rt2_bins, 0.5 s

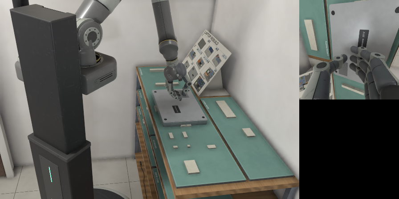R 524 -196 101, 21 -22 -95, -66 69 -31, 6, tips 0 -17 176, 30 12 178, 0 12 178, -30 12 178. Base. Camera -670 -773 837, 72 46 -51, 56 -83 5

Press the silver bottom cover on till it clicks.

0 128 128 110 128 128 128 247 128 128 128 128 128 128 128 128 128 128 128 128 128 128 128
